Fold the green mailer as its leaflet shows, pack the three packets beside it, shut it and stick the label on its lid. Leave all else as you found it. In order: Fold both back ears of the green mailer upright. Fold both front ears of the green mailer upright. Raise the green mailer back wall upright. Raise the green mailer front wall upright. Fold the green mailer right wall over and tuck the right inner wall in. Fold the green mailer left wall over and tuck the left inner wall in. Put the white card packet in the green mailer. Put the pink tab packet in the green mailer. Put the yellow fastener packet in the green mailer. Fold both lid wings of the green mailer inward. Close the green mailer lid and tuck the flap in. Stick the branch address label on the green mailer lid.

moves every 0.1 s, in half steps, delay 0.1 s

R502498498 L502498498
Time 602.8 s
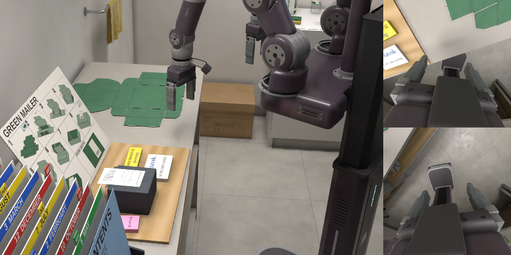C529 R563671686501600500558500582094e597555670 L496693639500600500558500581094e521574618

B501498502
B505492508
B511483516
B517475524
B522467531
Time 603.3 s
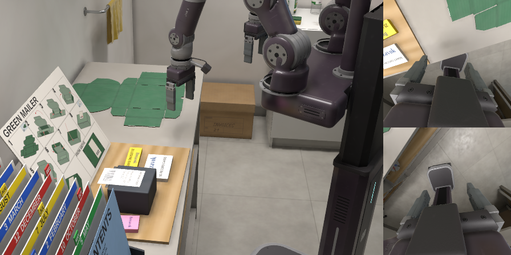C529 R561671689501600500555499583094e596555674 L496693640500600500556500583094e521574620

B527460537
B531455543
B535450547
B537447551
R500500502 L500500502 B539444554
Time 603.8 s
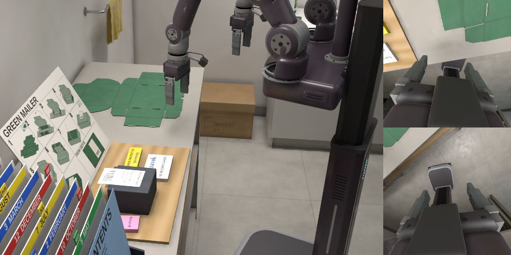C529 R549671710501600500542500591094e587555698 L492693652500600500543500590094e521574634

B540443555
B540443555
B540444554
B538446552
B535450548
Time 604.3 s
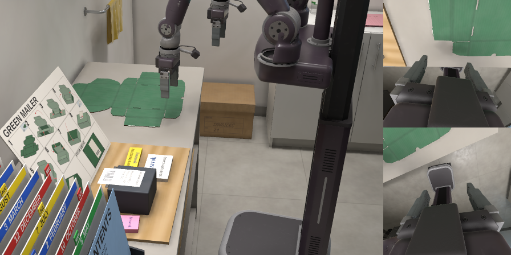C529 R528671733501600500523500597094e568555728 L484693665500600500524500597094e516574653

B531455544
B527461538
B522467531
B517474524
B511483517
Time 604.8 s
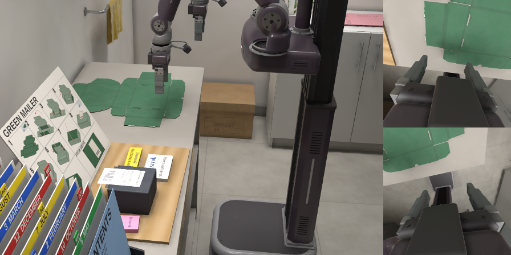C529 R511671747501600500509500600094e550555749 L477693673500600500509500600094e510574666

B506491509
hold
hold
hold
hold
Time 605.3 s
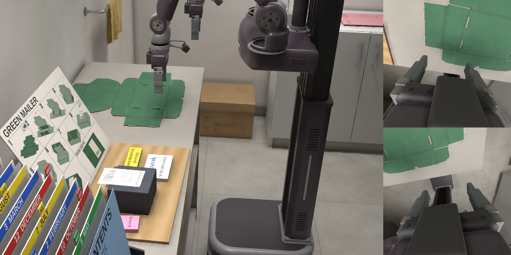C529 R508671748501600500507500600094e546555753 L477693673500600500507500600094e509574669

hold
L502500502
R502510500e500512500 L502510500e500512500
R504528499e500530500 L502526498e500528500
R504542499e498542500 L502542498e498544500
